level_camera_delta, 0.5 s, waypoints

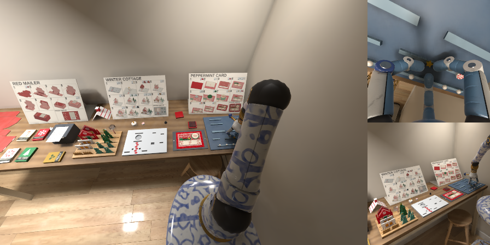R 335 694 478, 0 100 0, 100 0 -2, 19, tips 0 -17 133, 15 9 133, -15 9 133. Base. Head -5 49. Camera 726, 0 76 65, 100 0 0

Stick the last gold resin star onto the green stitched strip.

R500515500500500500490t500505500i496497500m504497500
